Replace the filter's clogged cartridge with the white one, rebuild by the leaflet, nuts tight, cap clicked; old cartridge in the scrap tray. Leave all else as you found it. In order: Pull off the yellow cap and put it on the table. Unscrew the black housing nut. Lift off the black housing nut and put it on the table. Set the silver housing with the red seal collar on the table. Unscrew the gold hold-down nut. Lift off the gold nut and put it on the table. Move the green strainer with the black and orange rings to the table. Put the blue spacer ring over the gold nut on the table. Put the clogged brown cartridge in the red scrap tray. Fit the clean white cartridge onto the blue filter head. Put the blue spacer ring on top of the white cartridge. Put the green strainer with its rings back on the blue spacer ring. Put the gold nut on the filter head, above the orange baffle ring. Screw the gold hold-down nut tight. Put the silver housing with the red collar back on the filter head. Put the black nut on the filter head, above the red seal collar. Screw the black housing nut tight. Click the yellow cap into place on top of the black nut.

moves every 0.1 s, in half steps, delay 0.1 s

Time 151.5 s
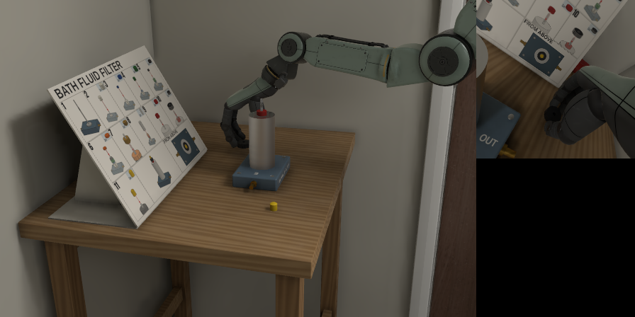C521 R501618583500600500405500531026t519535648i527581650m505578649r484575645e602560530

R509406468t502512497i500490498m500497499
R511406458500502500500t502513497i500489498r500499500
R516410448m500496499
R518414439
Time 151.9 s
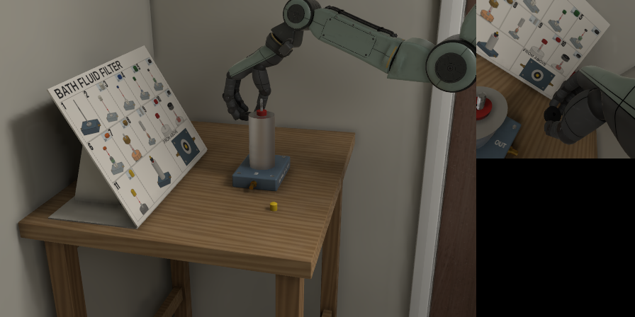C521 R503598575499600501405499532025t519535648i528581650m505577649r484574645e604562527

R518420433
R519426429497502497500
R521436425
R520452426
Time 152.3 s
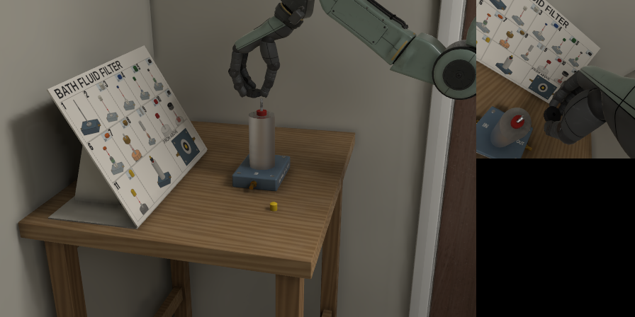C521 R507580560499600501406499533025t519534648i528580650m505577649r484574645e606564522

R516474440
R511494458499500499500
R505514479
R502524493
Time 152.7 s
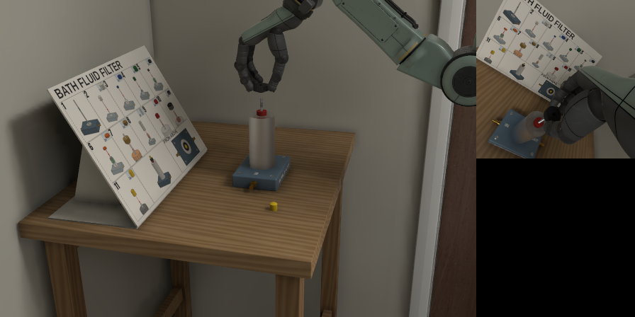C521 R511576548499600501406499533025t519534648i528580650m505577649r484574645e607566516

R499522499
R500514500
R501508499
hold
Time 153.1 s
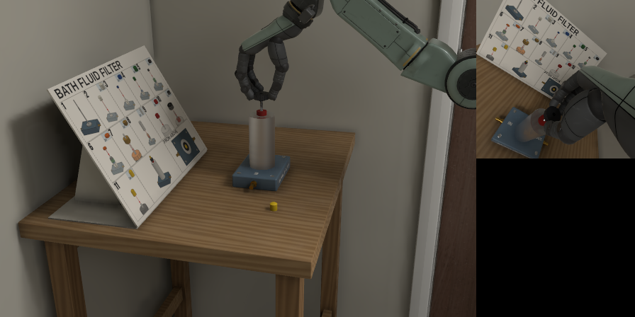C521 R511580548500600500406500533025t519534648i528580650m505577649r484574645e609567515

hold
R500502500
R500512500
R500522500t501510498i499492498m500498499
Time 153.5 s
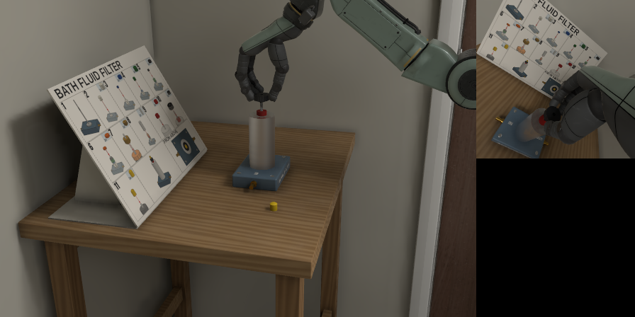C521 R511581548500600500406500533025t519534648i528580650m505577649r484574645e609567515

R500522500t500503500i500497500m500499500
R500514500t500499500i500501500m500501500
R500506500r500501500
Ri500501500m500501500r500502500
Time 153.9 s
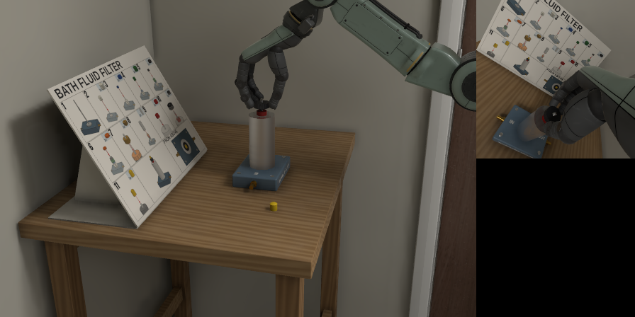C521 R511585548500600500406500533028t519533649i528582650m505578649r484574645e611568514

R500502500t500499500i500501500m500501500r500502500
R500502500t500497500i500503500m500503500r500504500
Rt501492500i500506500m500508500r500508500
Rm500508500r500512500
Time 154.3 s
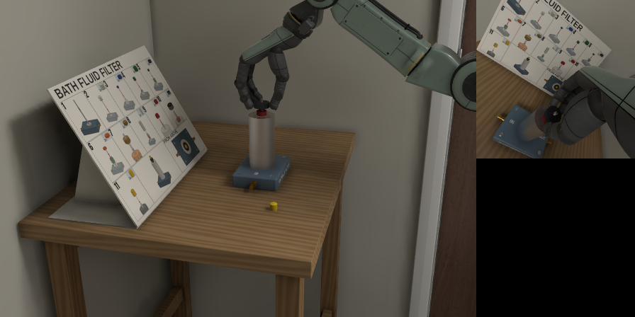C521 R511585548500600500406500533032t519531648i528584650m505580649r484577645e611568514

Ri500502499
Rt500501500i499498499m501500500r500503500
R497500494499492501500t500501500i499499499m501500500r500501500
R494502484496480501500i499500500
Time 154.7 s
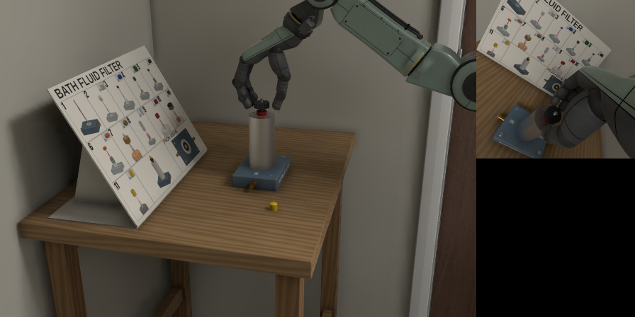C521 R511585548500600500405500532041t520526648i527586650m505586649r484587645e611568514

R494502478496472501500
R496502477496468501500
R499502474494468500500i501500500
R501502475494470500500
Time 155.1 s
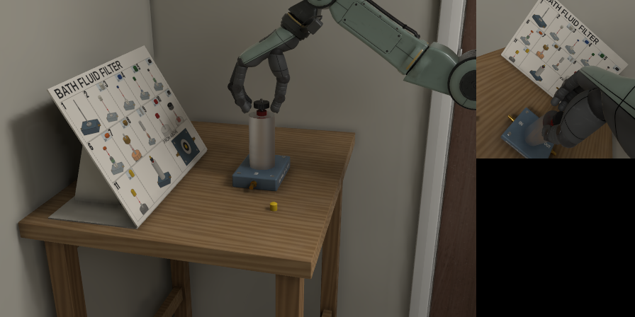C521 R509586543500600497401500511042t520526648i527587650m506587649r484588645e611568516

R504502475493470501500
R509502474494470500500
R510502475494470500500
R513502475494470500500
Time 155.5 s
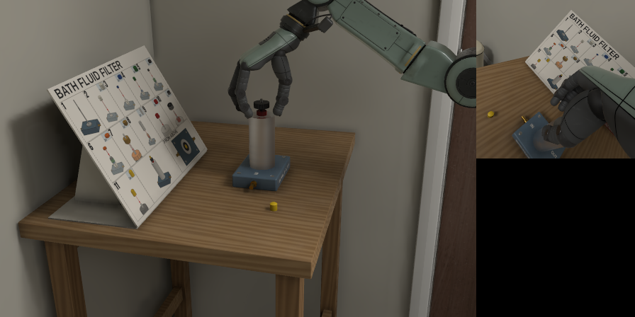C521 R511586537501600493401500487042t520526648i528587650m506587649r484588645e610567517

R526502487496478498500
R544500504
R532500536497498500500
R497500572
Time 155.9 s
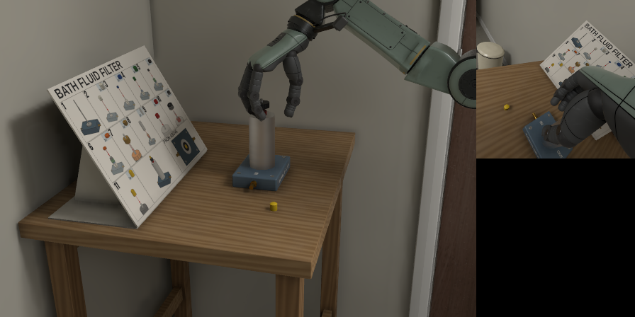C521 R518587536502600491403500474042t520526648i528587650m506587649r484588645e612568518

R475500601r500498500
R475502613r499490499
R466502584501504499500m498491499
R446500530i498491500r500499500
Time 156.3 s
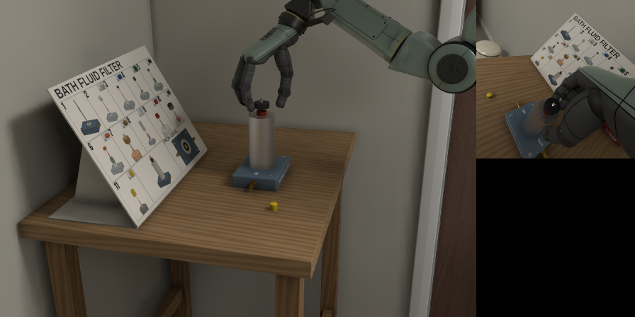C521 R512587555503599490404500473045t520526648i528593650m506588650r484587646e606563528

R457496466m500499500
R493498420i500499500m500501500
R521500398
R531500394
